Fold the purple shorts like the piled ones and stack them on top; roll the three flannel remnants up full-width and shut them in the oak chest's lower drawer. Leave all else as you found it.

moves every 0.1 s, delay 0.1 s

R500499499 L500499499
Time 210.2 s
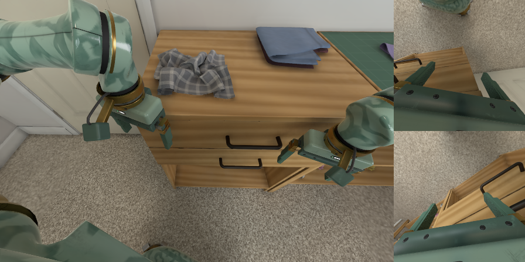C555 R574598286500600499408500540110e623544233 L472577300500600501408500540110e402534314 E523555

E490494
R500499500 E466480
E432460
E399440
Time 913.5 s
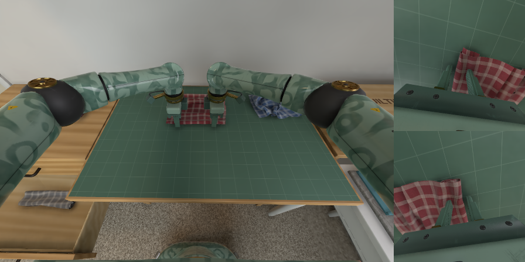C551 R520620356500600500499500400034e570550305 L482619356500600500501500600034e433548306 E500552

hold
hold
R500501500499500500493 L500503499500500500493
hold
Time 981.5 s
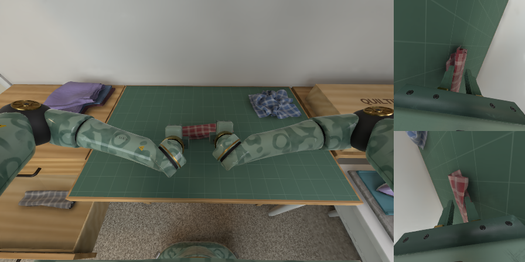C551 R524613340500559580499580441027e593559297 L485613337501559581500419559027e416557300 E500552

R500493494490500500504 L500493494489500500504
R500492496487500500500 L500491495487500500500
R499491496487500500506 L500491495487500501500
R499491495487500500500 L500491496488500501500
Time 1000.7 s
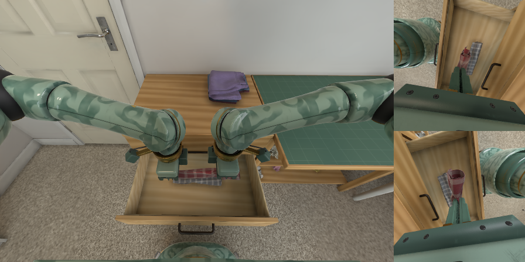C551 R520614296500600500499500400004e591543301 L485614297499600500501500600003e415542302 E500552

R500545496e497537494 L498544495e499537493
R500545496 L499544496
R500544496500500500500 L499543497
R500542498 L499542498
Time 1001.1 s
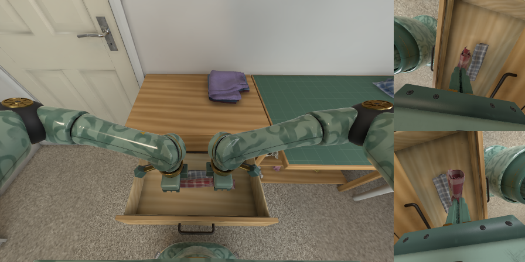C551 R520633295500600500499500400004e590558298 L484633295500600500501500600003e415557300 E500552

R500542498 L499541498
R501541498 L500541498
R501541499 L500541498
R501541499 L500541498
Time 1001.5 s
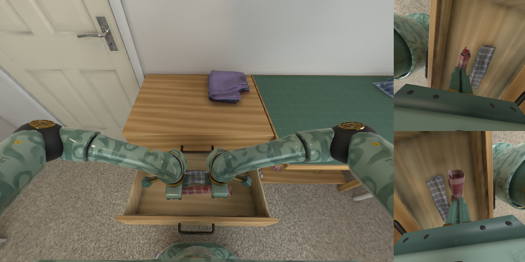C551 R520651294500600499499499400004e588569295 L484650294500600500501500600003e417569296 E500552

R501542498 L500541499
R501539499 L500538499
R501525499 L500524499
hold
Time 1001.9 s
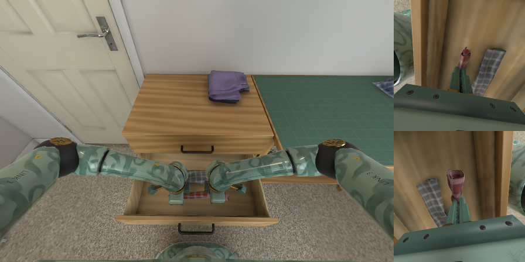C551 R520668293500600499499499400004e585580290 L484668293500600500501500600003e420579292 E500552

hold
hold
R500505502 L499505501
R500510503 L499510503
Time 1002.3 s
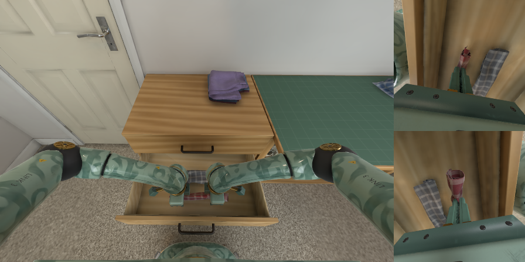C551 R520670293500600500499500400004e584581289 L484670293500600500501500600003e421580291 E500552

R500512503 L500512503
R501512503 L500512503
R501513503 L500512503
R501512504 L500512504
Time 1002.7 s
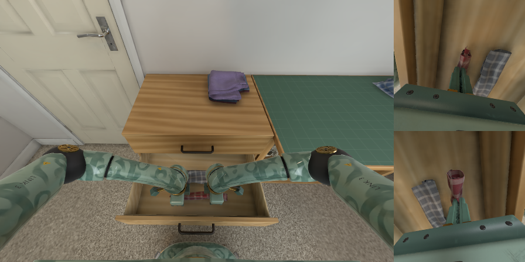C551 R520675294500600500499500400004e583583288 L484675294500600500501500600003e422582290 E500552

R500511506 L500511507
R500510508 L500510509
R501510510 L500510509
R501510510 L500510510
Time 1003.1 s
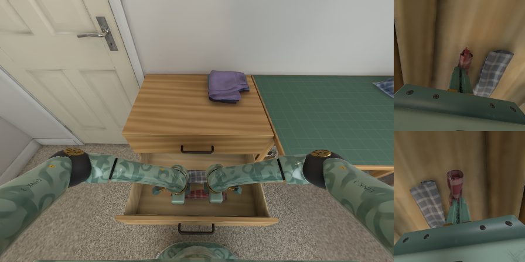C551 R520680297500600500499500400004e581585287 L484680297500600499501501600003e424585289 E500552

R500510510 L499510510
R500510510 L499510510
R501510510 L500510510
R501510508501500500500 L500510509501500500500
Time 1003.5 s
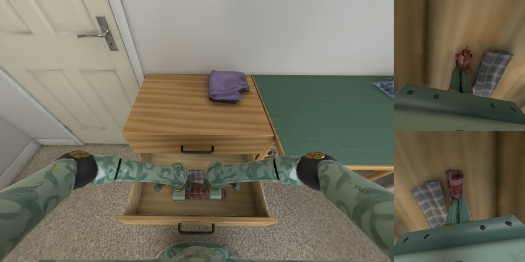C551 R520685301500600500499500400004e578587287 L484684301500600499501501600003e427586288 E500552

R501509503504500500500 L499509503504500500500
R500508496507500499500 L500508496507500500500
R501507492509500499500 L500507492509500500500
R501507491509500500500 L500507490509500500500
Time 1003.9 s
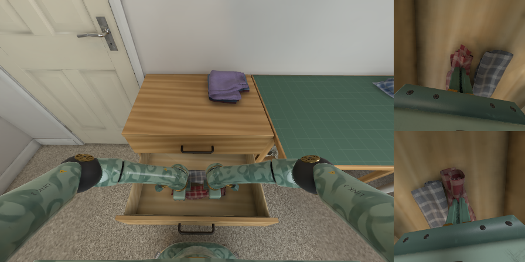C551 R520689302500600504499504400004e576589285 L484688303500600504501496600003e429589286 E500552

R501507492509500500500 L499507491509500500500e499506493
R500507492508500500500 L499507492508500500500e500506494
R500504495506500500500 L499504495506500500500
hold
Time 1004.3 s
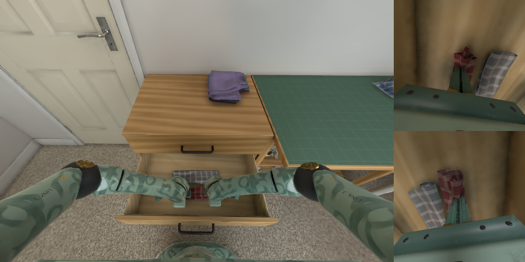C551 R520692299500599517500517401004e577593282 L484691300501599517501483599003e428592284 E500552

hold
hold
R501500500499500499506 L500500500499500501510
R501500500499500499515e497497503 L500500500499500501516
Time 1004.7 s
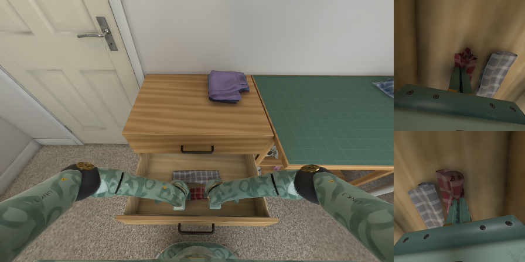C551 R520692299499598519499519402004e577593281 L484691299501598519500481598003e428592283 E500552

L500499500
R499498500499500500509 L500498499499500499509
hold
R500498500 L501498500499500500500
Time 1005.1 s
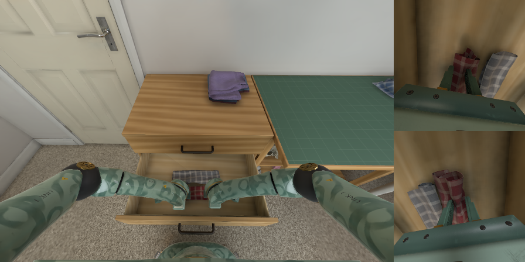C551 R520692299500598518500518402028e577592282 L484692299500598518501482598028e428592283 E500552

R500493500499500500500 L500493501
R500487500498501500504 L500487501498500500504
R500484501497500500500 L500484501497500500500
R499483501497500500500 L500484501
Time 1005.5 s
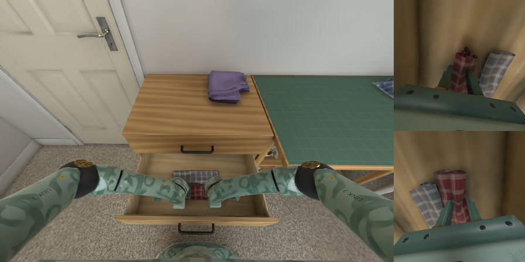C551 R520689299500599516499516401032e578591283 L484689299500599516501484599032e427590284 E500552

R500483501498500500500 L500483501498500500500
R500483502498500500503 L500483502497500500503
R500480508498500500500 L500480508
R499476514498500500500 L500476514
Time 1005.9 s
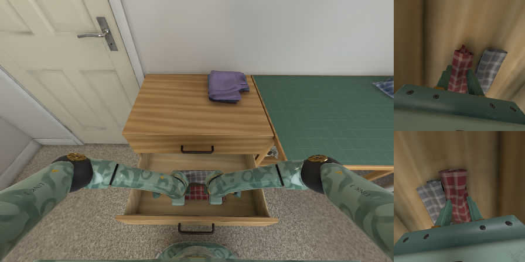C551 R520682300500599513499513401035e581587286 L484682300501599512501488599035e424587287 E500552

R500473517 L500473517499500500500
R500474516499500500500 L500475517
R500483511 L500484511499500500500
hold
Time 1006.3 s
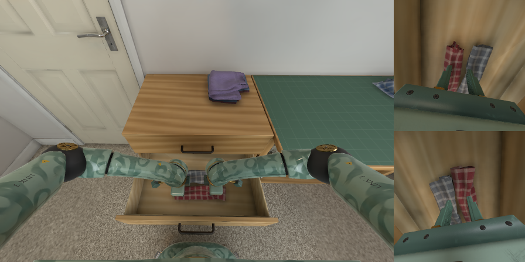C551 R520672306500599511499511401035e583581290 L484672306501599511501489599035e422580291 E500552

L500499499
hold
R500501500 L500500501
R499505504 L498505505
